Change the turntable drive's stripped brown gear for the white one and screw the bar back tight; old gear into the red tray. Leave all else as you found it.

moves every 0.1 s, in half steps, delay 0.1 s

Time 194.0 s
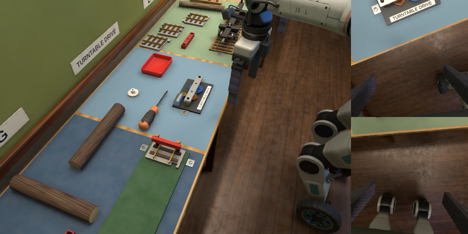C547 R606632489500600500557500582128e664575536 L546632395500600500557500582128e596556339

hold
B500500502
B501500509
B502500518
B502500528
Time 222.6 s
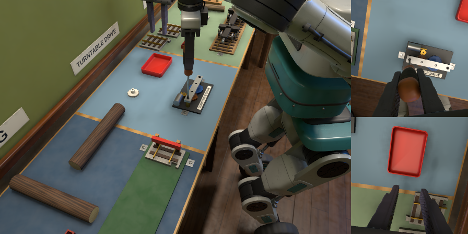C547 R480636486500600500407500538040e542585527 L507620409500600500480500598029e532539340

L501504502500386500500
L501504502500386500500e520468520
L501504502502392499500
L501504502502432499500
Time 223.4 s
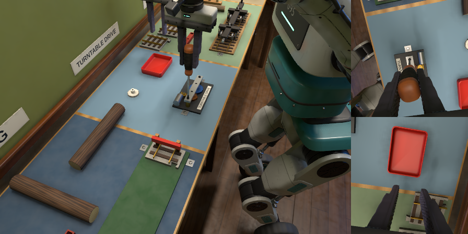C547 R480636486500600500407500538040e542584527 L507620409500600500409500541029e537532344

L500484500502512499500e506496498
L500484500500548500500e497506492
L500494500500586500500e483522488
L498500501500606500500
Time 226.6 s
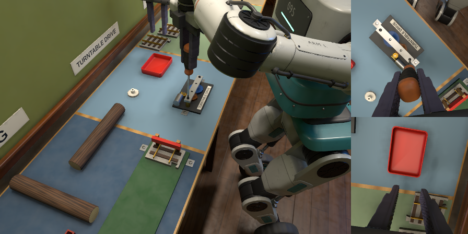C547 R480636486500600500407500538040e542585527 L507620410500600500570500429029e523557337

L500506500500384500500e507480500
L498506501502384499500
L498506501502384499500e508478501
L500506500502386499500
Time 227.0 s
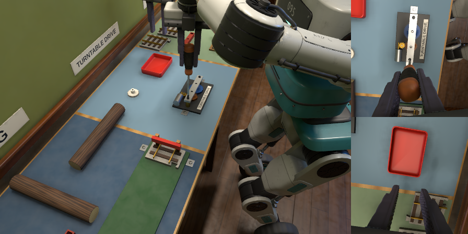C547 R480636486500600500407500538040e542585527 L507620410500600500600500507029e525553337

L500506500500386500500e510476503
L500506500500384500500
L500506500502384499500e512474506
L500506500502384499500
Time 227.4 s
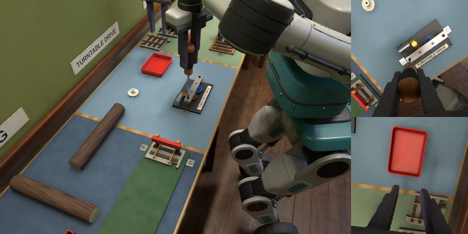C547 R480637486500600500407500538040e542585527 L507620410500600500561500579029e527547338

L500506500500384500500
L501506502500384500500e514472509
L500506500502384499500
L500506500502386499500e517468509
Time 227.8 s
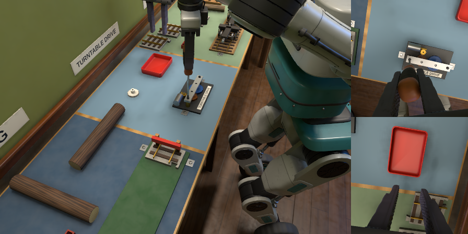C547 R480636486500600500407500538040e542585527 L507620409500600500479500598029e531541339

L503506500500386500500
L503506500500384500500
L501506502500392500500e519472515
L501506502502432499500
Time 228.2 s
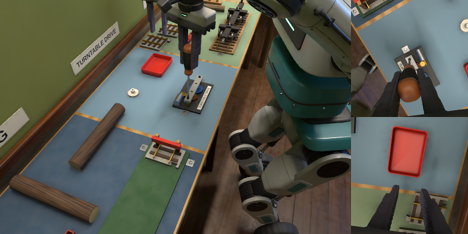C547 R480636486500600500407500538040e542584527 L507620409500600500414500551029e535534342

L501506502500474500500
hold
L500506500
L500504500
L500494500502502499500
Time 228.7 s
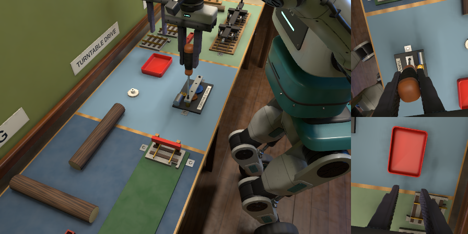C547 R480636486500600500407500538040e542584527 L507620410500600499409500541029e536533343

L500484500502512499500
L500484500502548499500
L500494500500586500500e486522488
L497500500500604500500
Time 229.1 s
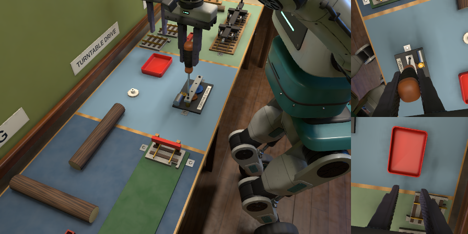C547 R480636486500600500407500538040e542585527 L507618410500600500422500563029e534536341

L498500501500610500500e482528489
L500500500500612500500
L500502500500614500500e484528492
L500502500500614500500
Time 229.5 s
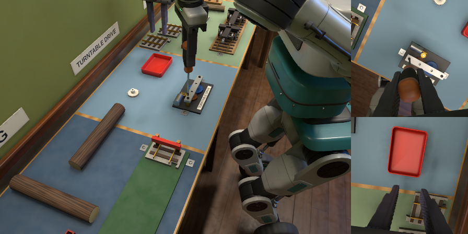C547 R480636486500600500407500538040e542585527 L507618410500600500495500600029e530542338

L498500501498612501500
L500500500498612501500e486526495
L500500500500614500500
L500500500500614500500e489524496
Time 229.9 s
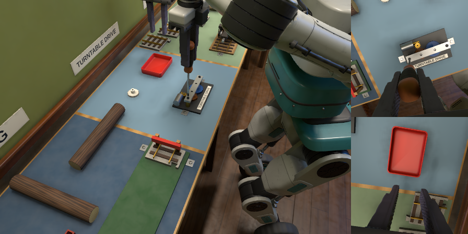C547 R480636486500600500407500538040e542584527 L507618410500600500572500569029e527549337

L501500502500612500500
L501500502500612500500e492520499
L500502500500614500500
L500500500500614500500e493520498
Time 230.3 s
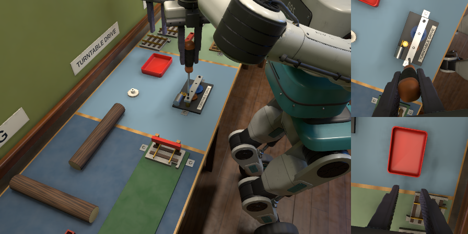C547 R480636486500600500407500538040e542584527 L507618410500600500600500491029e524554337

L501500502500612500500
L501500502500612500500
L502500499500614500500e494518499
L502500499500614500500
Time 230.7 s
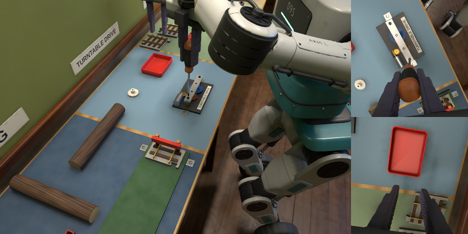C547 R480636486500600500407500538040e542585527 L507618410500600500559500419029e523559337

L500500500501614502500e494516499
L500500500500614500500
L500502500500604500500
L500510500500564500500
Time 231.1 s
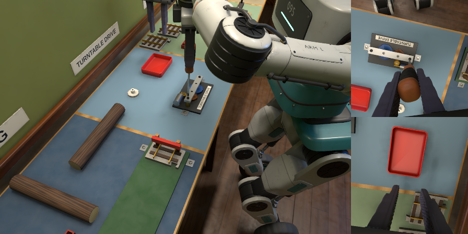C547 R480636486500600500407500538040e542584527 L507618410500600500478500403029e522563337

L500516500500516500500
L500512500500456500500e502494496
L500506500502410499500e505484496
L500506500502390499500
